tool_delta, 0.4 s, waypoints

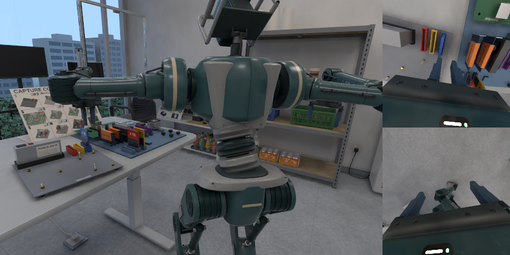R 618 245 994, -1 100 1, 59 1 -81, 110. L -453 266 958, -1 100 1, 67 0 74, 22. Base. Camera 413, 1 28 96, 100 -3 0

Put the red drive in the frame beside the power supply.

R500500500 L394617503499499487500
